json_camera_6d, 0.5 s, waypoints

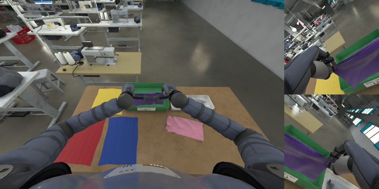R 150 -8 655, -1 32 95, -3 -95 32, 1, tips 16 42 122, 20 59 125, 4 57 125, -12 53 122, -27 55 109. L -68 -4 652, -1 32 95, 3 95 -32, 0, tips 16 -47 121, 22 -59 125, 4 -56 124, -12 -54 121, -27 -55 109. Base. Head 0 52. Camera 785, 0 -61 -79
{"right": {"position": [0.150, -0.008, 0.655], "rotation": [-0.999, 0.029, -0.019, -0.034, -0.946, 0.324], "gripper": 0.001, "thumb": [0.016, 0.042, 0.122], "index": [0.020, 0.059, 0.125], "middle": [0.004, 0.057, 0.125], "ring": [-0.012, 0.053, 0.122], "little": [-0.027, 0.055, 0.109]}, "left": {"position": [-0.068, -0.004, 0.652], "rotation": [0.999, -0.025, 0.021, 0.031, 0.945, -0.325], "gripper": 0.000, "thumb": [0.016, -0.047, 0.121], "index": [0.022, -0.059, 0.125], "middle": [0.004, -0.056, 0.124], "ring": [-0.012, -0.054, 0.121], "little": [-0.027, -0.055, 0.109]}, "base": [0.000, 0.000, 0.000], "head": [-0.002, 0.909]}

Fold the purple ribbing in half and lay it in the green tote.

{"right": {"position": [0.147, -0.069, 0.700], "rotation": [-1.000, 0.009, -0.001, -0.009, -0.971, 0.240], "gripper": 0.000, "thumb": [0.017, 0.055, 0.117], "index": [0.020, 0.049, 0.122], "middle": [0.005, 0.053, 0.123], "ring": [-0.012, 0.053, 0.122], "little": [-0.027, 0.055, 0.109]}, "left": {"position": [-0.071, -0.072, 0.702], "rotation": [1.000, -0.002, 0.005, 0.004, 0.970, -0.243], "gripper": 0.000, "thumb": [0.017, -0.057, 0.117], "index": [0.021, -0.048, 0.121], "middle": [0.004, -0.054, 0.123], "ring": [-0.012, -0.054, 0.121], "little": [-0.027, -0.056, 0.109]}, "base": [0.000, 0.000, 0.000], "head": [-0.003, 0.909]}
